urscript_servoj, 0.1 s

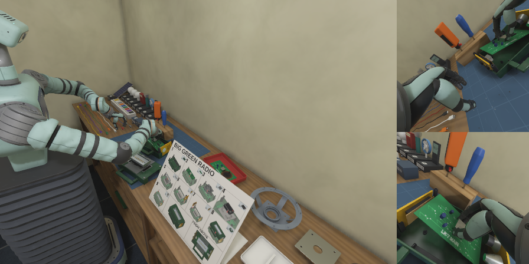R joints 54 19 -56 68 61 -52 57, 550 42 61, -13 35 -93, 95 32 -1, 17, tips 12 23 105, 18 52 105, 4 53 105. L joints 47 56 -65 132 66 -120 140, 392 189 122, 0 0 -100, -94 -34 0, 38, tips 12 -14 105, 18 -65 106, 3 -64 105. Torso joints 326. Base. Camera 198 -950 738, 48 71 -51, 84 -54 4
servoj([0.9502, 0.3294, -0.9754, 1.1917, 1.0610, -0.9050, 0.9864]) # right
rq_move(203) # right
set_thumb([0.012, 0.023, 0.105]) # right
set_index([0.018, 0.052, 0.105]) # right
set_middle([0.004, 0.053, 0.105]) # right
servoj([0.8192, 0.9703, -1.1282, 2.2958, 1.1529, -2.0901, 2.4433]) # left
rq_move(134) # left
set_thumb([0.012, -0.014, 0.105]) # left
set_index([0.018, -0.065, 0.106]) # left
set_middle([0.003, -0.064, 0.105]) # left
set_torso([0.326])
set_base([0.000, 0.000, 0.0000])

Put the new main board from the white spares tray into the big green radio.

servoj([0.9556, 0.3215, -0.9953, 1.1792, 1.0039, -0.9318, 1.0091]) # right
rq_move(250) # right
set_thumb([0.014, 0.044, 0.098]) # right
set_index([0.017, 0.037, 0.100]) # right
set_middle([0.003, 0.045, 0.102]) # right
servoj([0.8187, 0.9712, -1.1281, 2.2961, 1.1520, -2.0888, 2.4425]) # left
set_thumb([0.013, -0.014, 0.105]) # left
set_base([0.000, 0.000, 0.0002])
